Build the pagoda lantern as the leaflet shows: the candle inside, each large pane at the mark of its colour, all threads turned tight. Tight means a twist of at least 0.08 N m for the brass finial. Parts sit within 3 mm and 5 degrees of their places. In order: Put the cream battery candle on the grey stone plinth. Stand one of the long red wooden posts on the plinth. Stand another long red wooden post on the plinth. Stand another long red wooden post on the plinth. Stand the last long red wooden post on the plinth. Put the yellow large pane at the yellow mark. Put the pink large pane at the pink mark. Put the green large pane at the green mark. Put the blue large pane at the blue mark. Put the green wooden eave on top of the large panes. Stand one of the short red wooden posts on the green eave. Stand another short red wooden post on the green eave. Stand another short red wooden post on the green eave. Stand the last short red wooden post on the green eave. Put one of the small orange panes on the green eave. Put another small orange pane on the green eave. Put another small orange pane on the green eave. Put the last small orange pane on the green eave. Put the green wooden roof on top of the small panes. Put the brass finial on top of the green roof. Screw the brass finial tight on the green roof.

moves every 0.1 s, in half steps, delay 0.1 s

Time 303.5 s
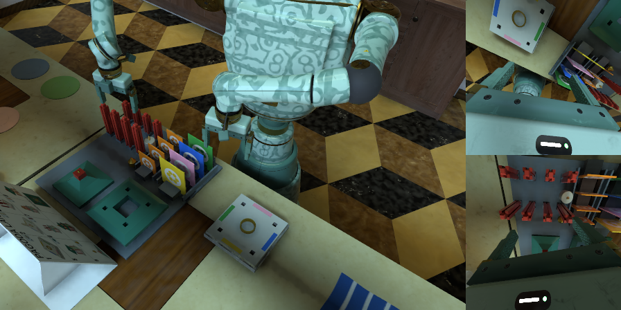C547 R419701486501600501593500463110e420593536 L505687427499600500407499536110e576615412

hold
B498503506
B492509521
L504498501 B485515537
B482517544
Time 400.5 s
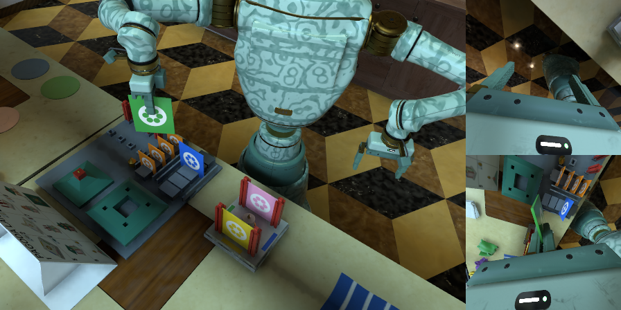C547 R457654428500600501504499600003e430618492 L614698419499600500403499524110e682639447

R533460418496468502500
R566478429498470503500
R589498450499470502500
R600514468498468499500
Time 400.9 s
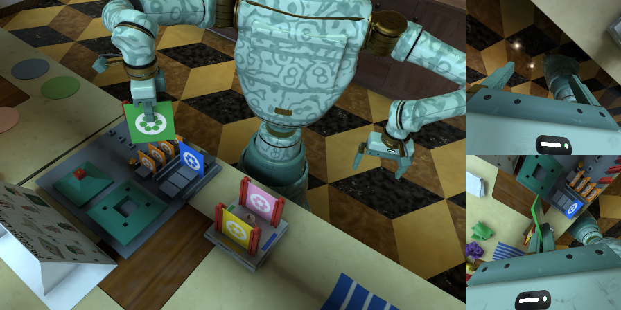C547 R465646409499600501478499597003e443614473 L614698419499600500403499524110e682639447

R605528483498468499500
R603538491500468500500
R599546498500468500500
R597552501500468500500
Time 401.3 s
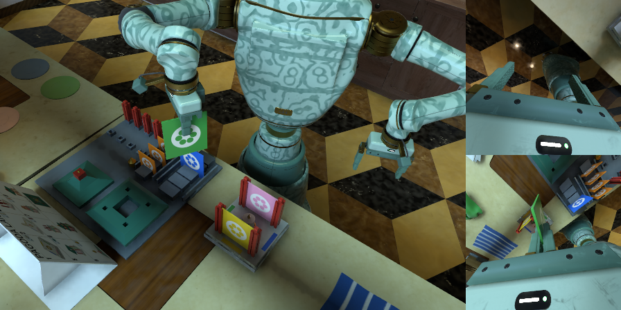C547 R484651406499600500458499591003e449616466 L614698419499600500403499524110e682639447

R590560507498468499500
R582570508498468499500
R570580507500470500500
R559586507500470500500
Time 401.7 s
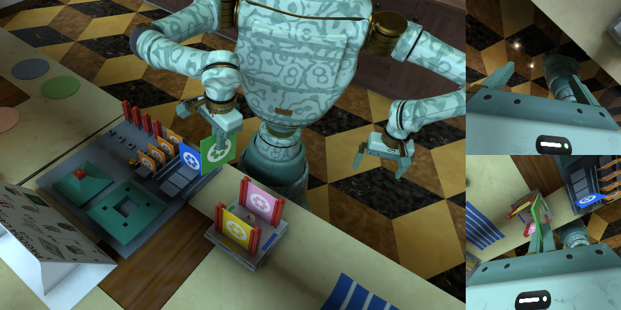C547 R505666407499600500436500576003e457628458 L614698419499600501403499524110e682639447

R540582506500472500500
R522568503498478499500
R509550501498486499500
R503532502500490500500
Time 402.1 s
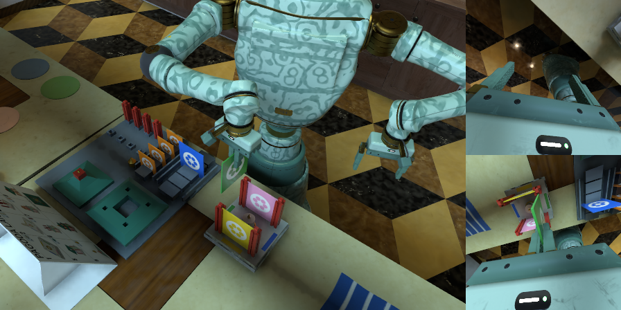C547 R513681407499600500423499564003e460638456 L614698419499600501403499524110e682639447

R501516503
hold
hold
hold
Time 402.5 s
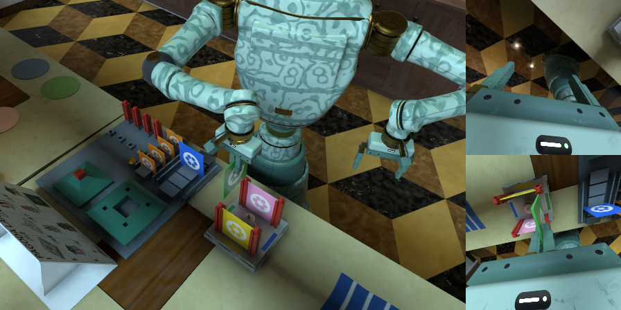C547 R513686408499600500420499561003e461642457 L614698419499600501403499524110e682639447

R500500500
R498504499
R497510501
R497510501
R499510502
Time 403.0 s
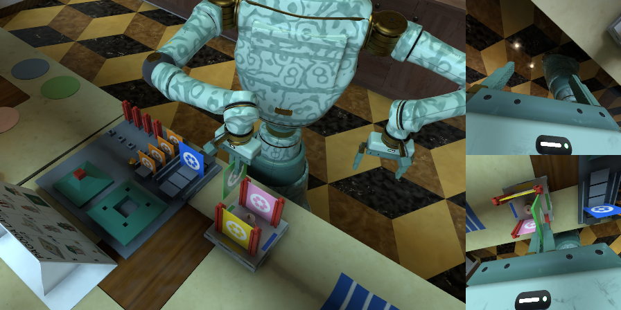C547 R513687407499600500421499561003e461643457 L614698419499600501403499524110e682639447

R500510500501500498500
R500510500
R500510500
R501510503
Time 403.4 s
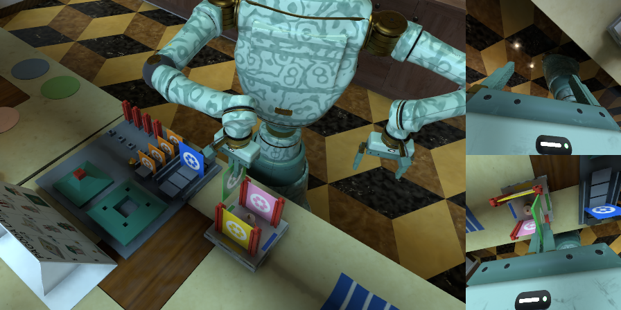C547 R513690407500600501421500561003e461645457 L614698419499600501403499524110e682639447

R501510503
R500510500
R500510500
R500510500
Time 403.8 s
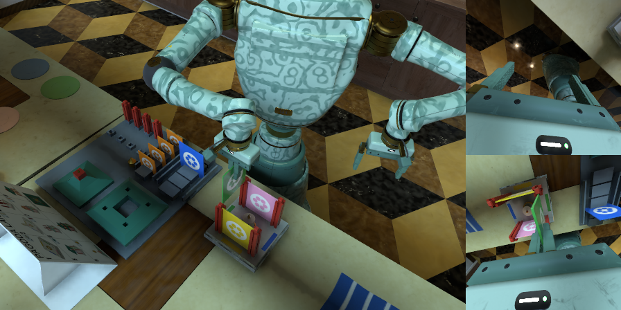C547 R513692407500600501421500561003e461646457 L614698419499600501403499524110e682639447

R499510502
R499506502
hold
R502500501
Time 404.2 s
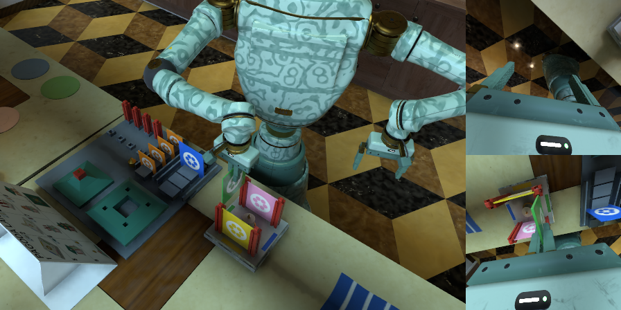C547 R513694407500600501421500561003e461648458 L614698419499600501403499524110e682639447

hold
hold
R499516502
R499536502
R500560500e509548511
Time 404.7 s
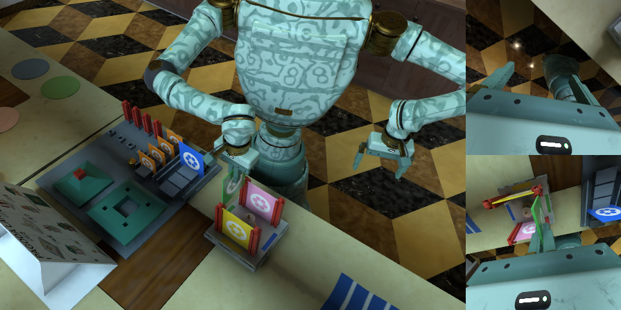C547 R513697408500600501421500561003e461649458 L614698419499600500403499524110e682639447

R500574500
R499586502
R499586502
R500572500
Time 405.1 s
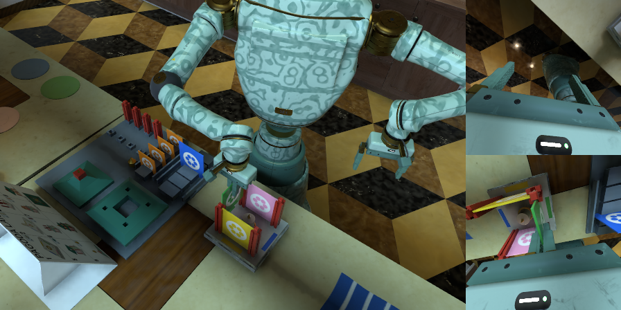C547 R513713407500600501421500561003e463659460 L614698419499600501403499524110e682639447

R500556500
R499534502
R499516502499500502518
hold
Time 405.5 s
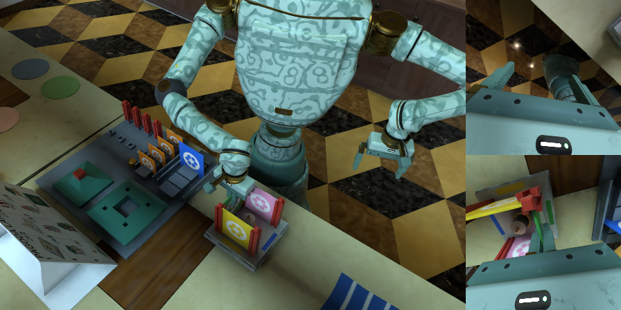C547 R513723407500600501420500561005e466666463 L614698419499600501403499524110e682639447

hold
hold
hold
hold
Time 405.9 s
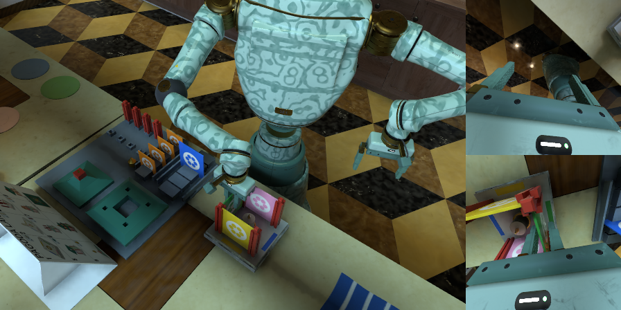C547 R513723407500600501420499561021e466667463 L614698419499600501403499524110e682639447

R500482500
R500462500
R499440502
R501426503500502500500
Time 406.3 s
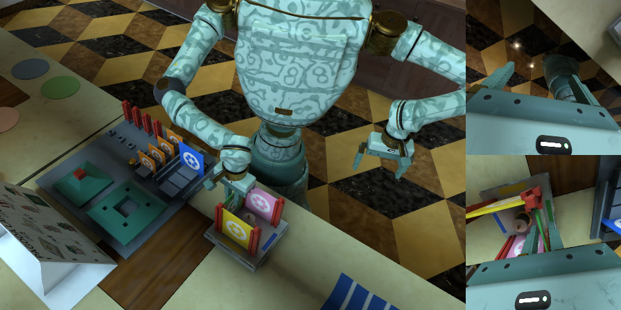C547 R513716407500600500420500561021e464663462 L614698419499600501403499524110e682639447

R499426504500512500500
R497434508501524498500
R489446516501532498500
R482454526500536500500
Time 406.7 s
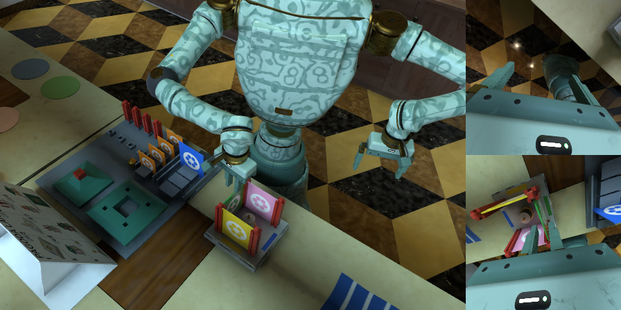C547 R512703408500600500428500570021e461656460 L614698419499600501403499524110e682639447

R478468536500536500500
R473480542503536499500
R469492544503536499500
R468498546500536500500
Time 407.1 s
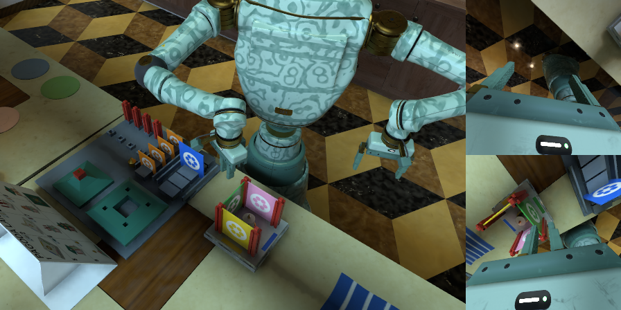C547 R507698416500600500449500586021e453649464 L614698419499600501403499524110e682639447

R470504547500536500500
R470508547503536499500
R469510544503536499500
R469514544502536501500
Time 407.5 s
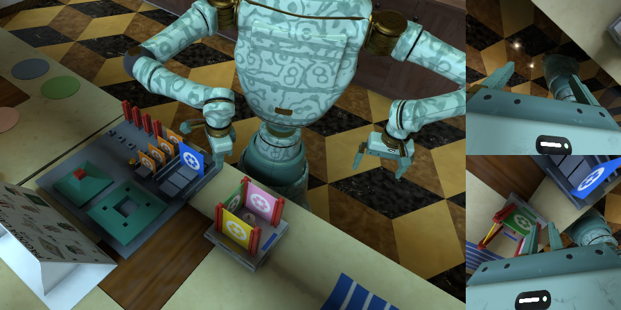C547 R500699425500600500473500596021e445647471 L614698419499600501403499524110e682639447

R469516544502536501500
R469516544500536500500e470508543
R470518543500536500500
R470518543500536500500
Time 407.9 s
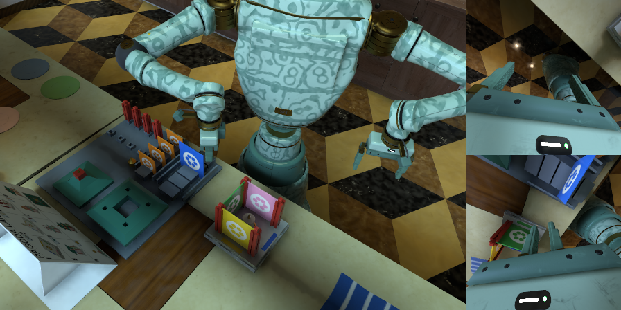C547 R494702435500600500500500600021e438647480 L614699419499600501403499524110e682639447

R470520543502536501500
R470520543502536501500
R473522542500536500500
R471522541500536500500
